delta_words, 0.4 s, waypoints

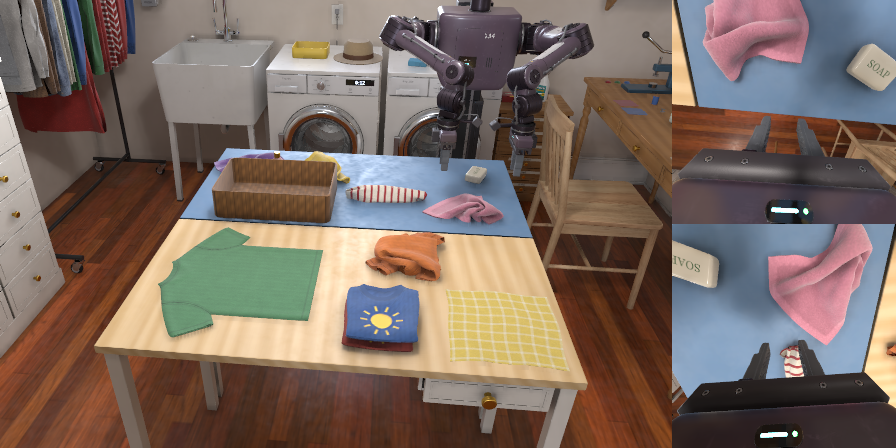R 344 745 1616, 0 100 0, -9 0 -100, 40. L 564 749 1587, 0 100 0, 9 0 100, 37. Base. Camera 870, 0 51 86, 100 0 0

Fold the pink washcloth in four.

R down 37 away 1 tipaway 0 L left 1 down 38 tipaway 0 B500500500
